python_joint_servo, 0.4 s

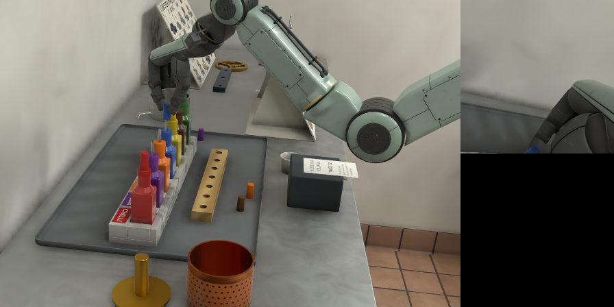R joints 13 44 87 -11 -92 13, 785 -182 198, 5 -3 -100, 86 -51 5, 0, tips 19 44 148, 21 72 150, 8 54 76, -14 51 68. Torso joints 679. Base. Camera 567 943 594, 7 -91 -40, -99 -10 6
arm.servo_j([0.221, 0.766, 1.516, -0.200, -1.606, 0.233])
arm.gripper.move(0.000)
arm.move_thumb(0.019, 0.044, 0.148)
arm.move_index(0.021, 0.072, 0.150)
arm.move_middle(0.008, 0.054, 0.076)
arm.move_ring(-0.014, 0.051, 0.068)
torso.move(0.679)
base.move(0.000, 0.000, 0.000)

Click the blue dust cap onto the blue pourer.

arm.servo_j([0.219, 0.729, 1.506, -0.202, -1.559, 0.245])
arm.move_thumb(0.020, 0.053, 0.145)
arm.move_index(0.022, 0.062, 0.147)
arm.move_ring(-0.013, 0.050, 0.068)
